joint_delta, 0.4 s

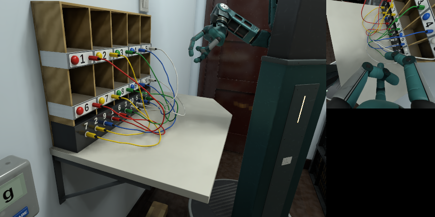R joints -53 -18 137 62 -111 56, 90 287 252, -11 68 -72, 99 16 0, 30, tips 0 30 106, 18 10 152, -17 10 152. Torso joints 801. Base. Camera -676 713 353, 87 -34 -35, -35 -94 4

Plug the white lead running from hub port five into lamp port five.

R473520492479521351501t500500500i500500500m500500500 B500500500
